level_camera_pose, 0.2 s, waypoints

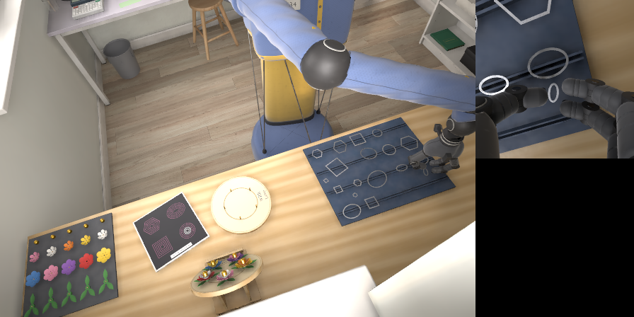R 557 1042 554, 1 100 0, 99 -1 -11, 15, tips 0 -20 158, 15 18 160, -15 18 160. Base. Camera 1848, -11 84 53, 99 13 0
R639760389501600500599499489015t500500500i500500500m500500500 B500500500

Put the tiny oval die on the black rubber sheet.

R639762389501600500599499489015m500500499
